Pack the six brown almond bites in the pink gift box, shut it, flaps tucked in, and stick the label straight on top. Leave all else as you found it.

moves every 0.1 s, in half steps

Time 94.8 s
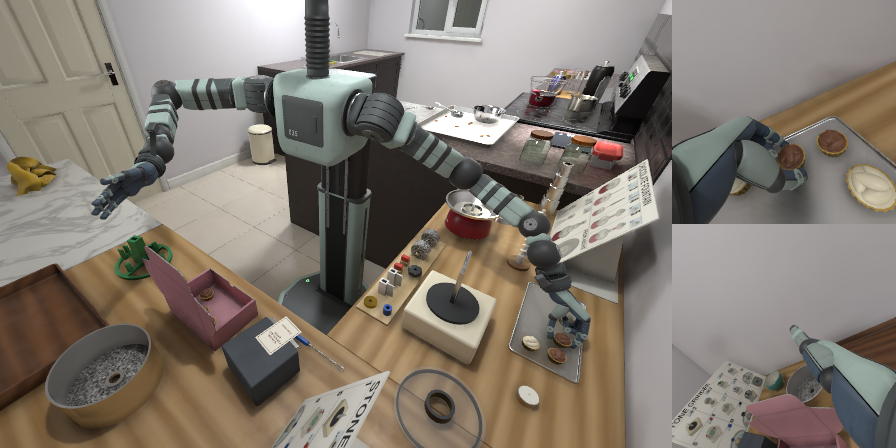C535 R399581391568510428427510433024t547587562i522619583m504628586r485621582e368561509 L635657355474587458416501554019t513483605i513439606m505464562r492466555e594597448

Lt499500500i500503500
Lt500496499i501506498m500500499r500500499
Lm500500498r500500498
L499488502t500493499i500506499m500500497
L499464502t500494499r500500498
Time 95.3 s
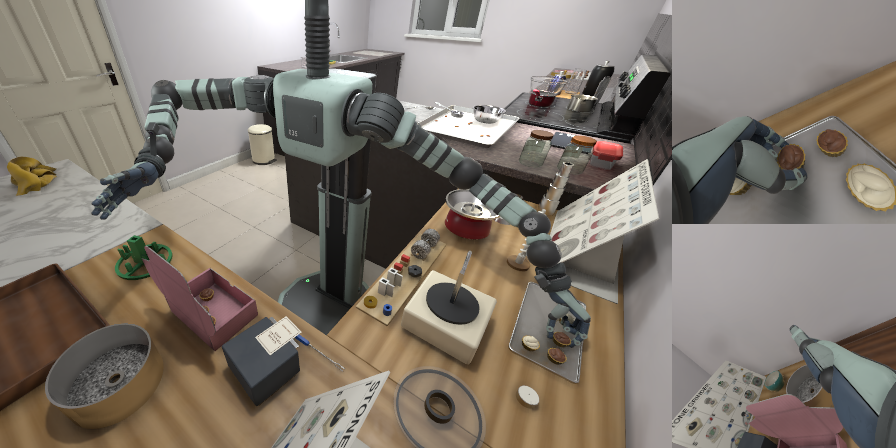C535 R399581391568510428427510433024t547587562i522619583m504628586r485621582e368561509 L635656355473587458416500554018t513483604i513441605m506464560r492466554e594596449

L491438499500502500500m500500498r500500498e510484514
L476416496500504500500m500500498e512478518
L457410492501506498500e511478515
L438416488501508498500
L425424485502510497500
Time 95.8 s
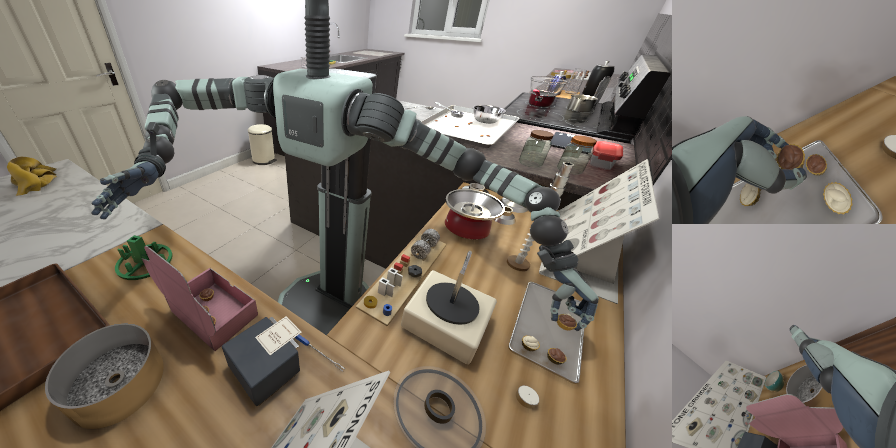C535 R399581391568510427427510433024t547587562i522619583m504628586r485621582e368561509 L626636353473587460418501557018t513482604i512441606m506464557r492466552e597591453

L419430483502512497500
L416432481502512497500
L415434482502512497500
L412438483502512497500e507482469
L408444485502512497500e505482462
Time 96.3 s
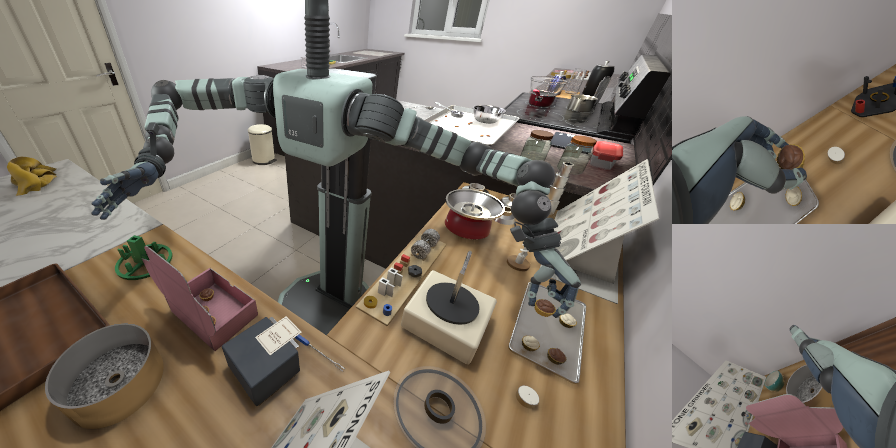C535 R399581391568510428427510433024t547587562i522619583m504628586r485621582e368561509 L603619348472589465425503566018t513482604i512441606m506464557r492466552e599586449

L404450484502514497500
L403456486502514497500e509458455
L400466489502512497500e512438455
L394476492502512497500e504440445
L392484494504512498500e492460431
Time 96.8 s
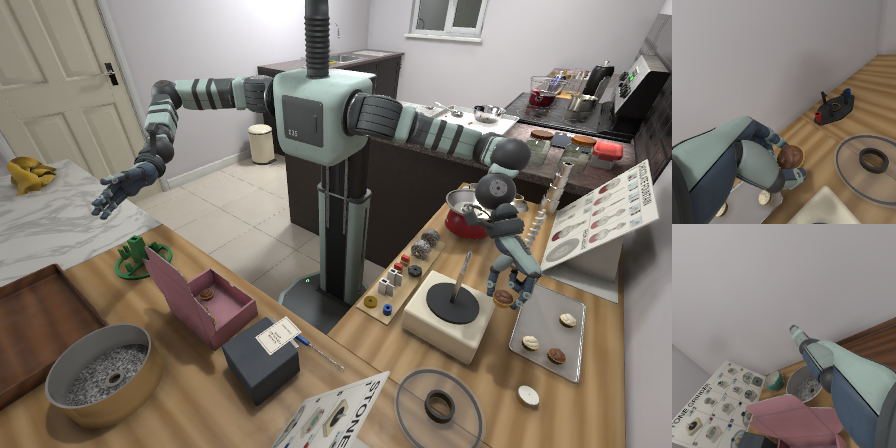C535 R399581391568510428427510433024t547587562i522619583m504628586r485621582e368561509 L576609345472591470433504574018t513482604i512441606m506464557r492466552e601574436

L392492494502512497500
L393498496502512497500
L393504499502512497500
L393510504502512497500
L393514506502512497500
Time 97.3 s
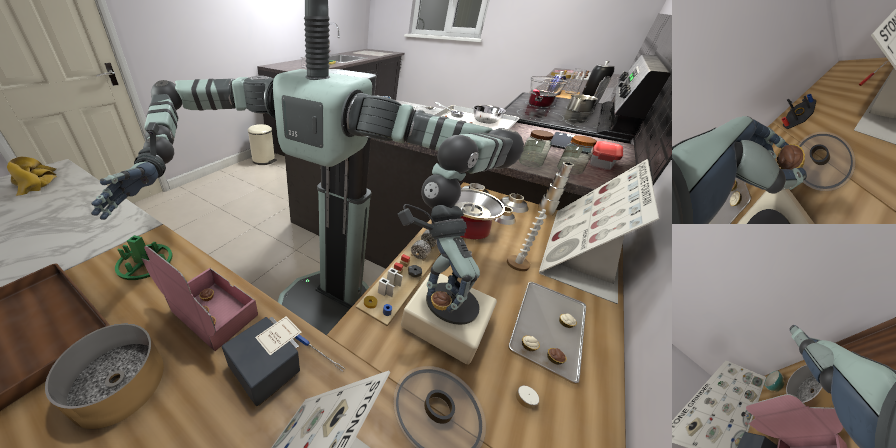C535 R399581391568510427427510433024t547587562i522619583m504628586r485621582e368561510 L547610344472593475442504582017t513482604i512441606m506464557r492466552e595564416

L412510507502510497500
L445506506501506498500
L468504507502504501500
L475504507502504501500
L478502507e479484478
